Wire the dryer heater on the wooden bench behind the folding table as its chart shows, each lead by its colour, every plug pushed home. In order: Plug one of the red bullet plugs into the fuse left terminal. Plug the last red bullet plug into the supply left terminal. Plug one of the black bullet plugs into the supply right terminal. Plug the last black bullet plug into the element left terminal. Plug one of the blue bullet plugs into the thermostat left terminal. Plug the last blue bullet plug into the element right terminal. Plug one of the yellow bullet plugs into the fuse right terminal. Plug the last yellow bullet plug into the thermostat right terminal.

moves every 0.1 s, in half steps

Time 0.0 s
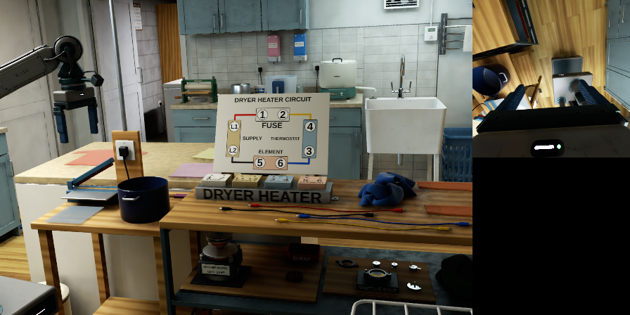C514 R391560578500600500460500408110e316544560

hold
R500496500
R500488500e500488500
R500478500e498474500
R500466500e498462500
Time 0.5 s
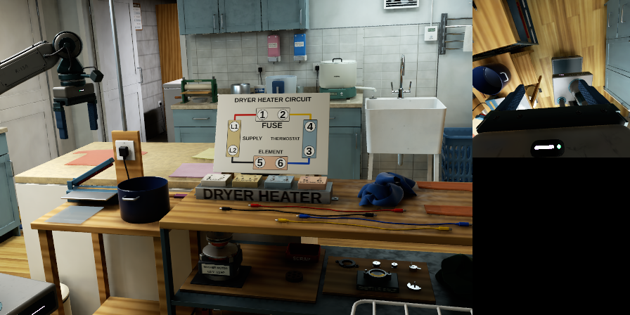C514 R391556578500600500460500408110e316542560

R500456500e500458500
R500448500e504456500
R498446500e506458500
R500452498e504460500
R500458498e502460500
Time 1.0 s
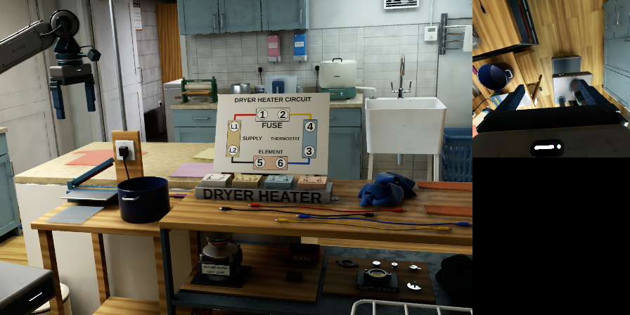C514 R391544578500600500460500408110e317531560

R500462500e498460500
R500460500e500458500
R500458500e500458500
R500460500e498458500
R500460500e498458500
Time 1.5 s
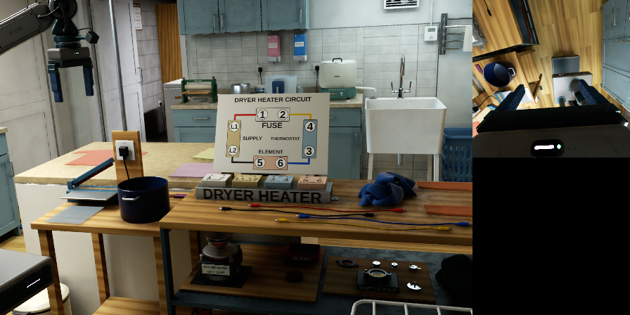C514 R391532578500600500460500408110e317519560

R500458500e500458500
R500458500e500458500
R500458500e500458500
R500458500e500458500
R500460498e498458500
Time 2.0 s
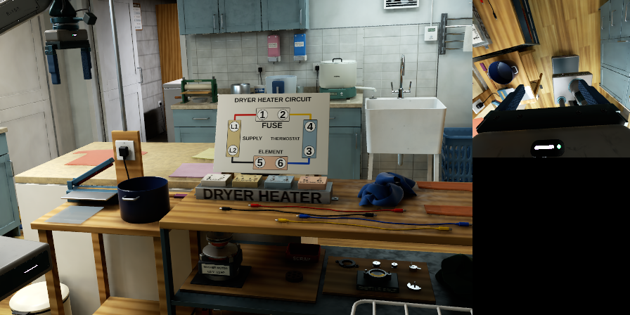C514 R391521578500600500460500408110e317508560

R500460500e498458500
R498460500e498458500
R500466500e494458500
R500476500e492464500
R500488500
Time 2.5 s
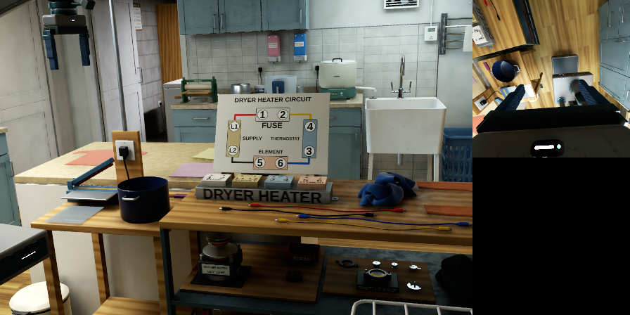C514 R391512578500600500460500408110e316497560

hold
hold
hold
hold
B501500500
B505500501
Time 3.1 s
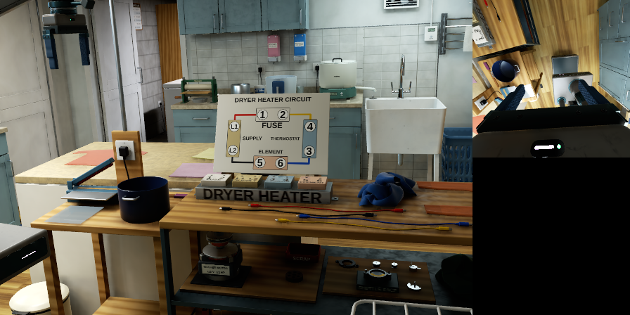C514 R391512578500600500460500408110e316497560

B513500502
B521500504
B528500505
B535500506
B542500507
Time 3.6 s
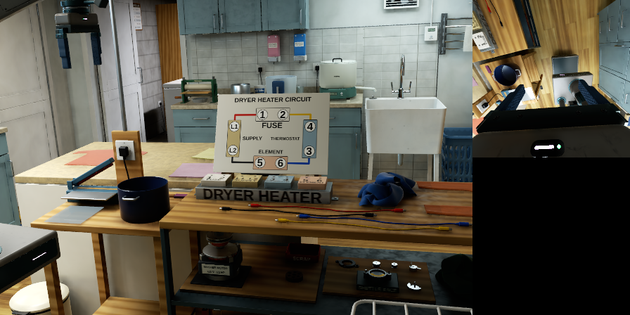C514 R400512575500600500461500408110e327497556

B548500508
B553501510
B558501511
B563501510
B567501509
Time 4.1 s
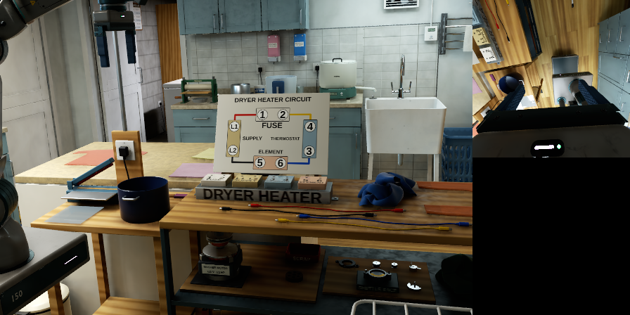C514 R425512568500600500464500407110e355497546

B569501510
B571501511
B573501511
B573501511
B572501511
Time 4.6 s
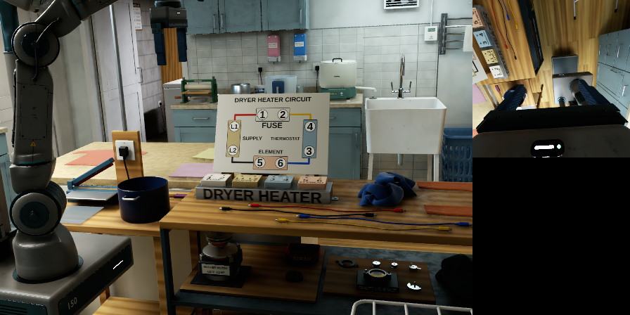C514 R461512560500600500468500405110e391497534

B571501511
B570501511
B567500510
B563500509
B558500510
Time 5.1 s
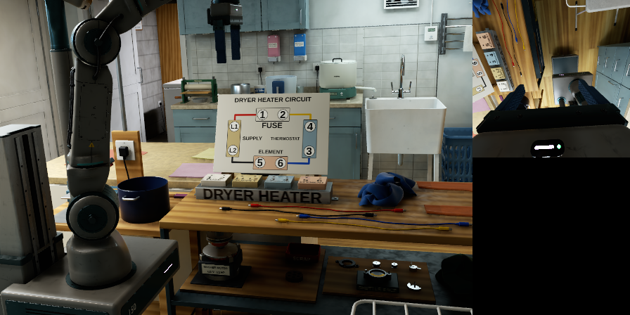C514 R499512552500600500472500404110e426497525

B553501510
B548500509
B542500506
B535500505
B528500506
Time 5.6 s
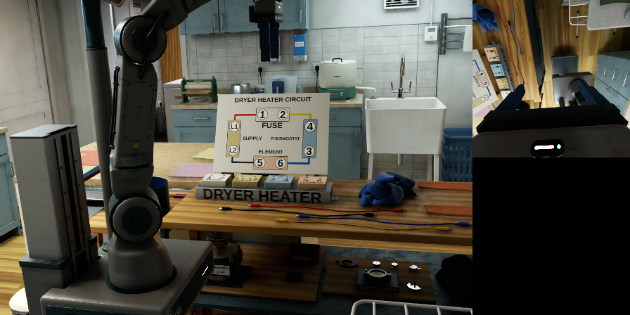C514 R522512548500600500475500403110e450497519

B521500504
B513500503
B506500501
hold
hold
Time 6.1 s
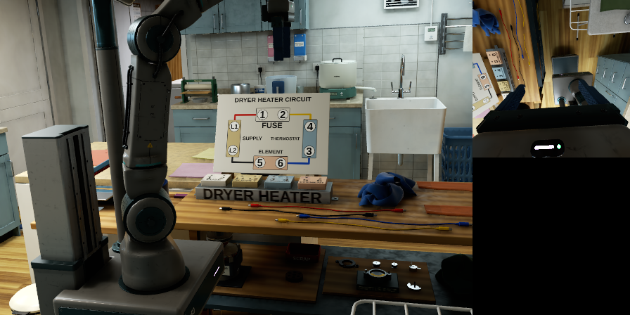C514 R527512548500600500475500403110e456497518

hold
hold
E507507
E529528
E560557
